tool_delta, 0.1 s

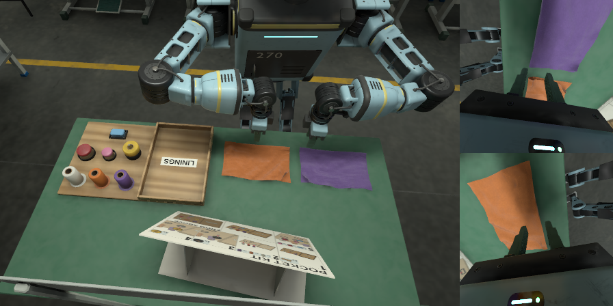R 102 824 591, 0 100 0, 12 0 99, 36. L 289 824 567, -1 100 -1, -13 -1 -99, 36. Base. Camera 920, 0 85 52, 100 0 0

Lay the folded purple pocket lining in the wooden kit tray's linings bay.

R445503499500500500500 L553496499500500500500 B500500500
